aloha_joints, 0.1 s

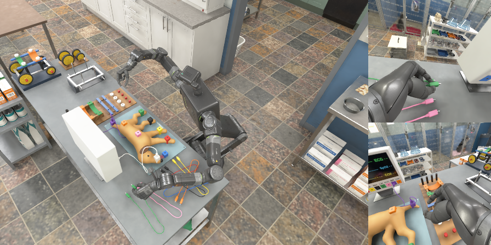R joints 146 80 -100 112 -83 65 -110, 503 -302 253, 23 63 -74, 94 -34 0, 9, tips 14 30 124, 15 64 126, 6 43 74, -10 40 66, -21 39 60. L joints 66 63 -35 84 80 -54 57, 655 390 78, 32 -68 -66, -87 -49 9, 1, tips 15 -35 124, 16 -58 126, 6 -44 67, -10 -40 59, -21 -40 54. Torso joints 150. Base. Camera 731 1075 1446, -30 -57 -76, -91 42 5
[1.149, 1.102, -0.615, 1.460, 1.388, -0.949, 0.991, 0.01, 0.015, -0.035, 0.124, 0.016, -0.058, 0.126, 0.006, -0.044, 0.067, -0.010, -0.040, 0.059, -0.021, -0.040, 0.054, 2.540, 1.399, -1.748, 1.957, -1.441, 1.129, -1.914, 0.10, 0.014, 0.030, 0.124, 0.015, 0.064, 0.126, 0.006, 0.043, 0.074, -0.010, 0.040, 0.066, -0.021, 0.039, 0.060, 0.150, 0.000, 0.000, 0.000]

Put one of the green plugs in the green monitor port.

[1.200, 1.122, -0.605, 1.524, 1.325, -1.035, 1.255, 0.00, 0.016, -0.046, 0.121, 0.018, -0.047, 0.122, 0.006, -0.044, 0.066, -0.010, -0.040, 0.058, -0.021, -0.040, 0.052, 2.540, 1.398, -1.748, 1.957, -1.442, 1.128, -1.914, 0.10, 0.015, 0.030, 0.124, 0.014, 0.064, 0.125, 0.006, 0.044, 0.074, -0.010, 0.040, 0.065, -0.021, 0.039, 0.059, 0.150, 0.000, 0.000, 0.000]
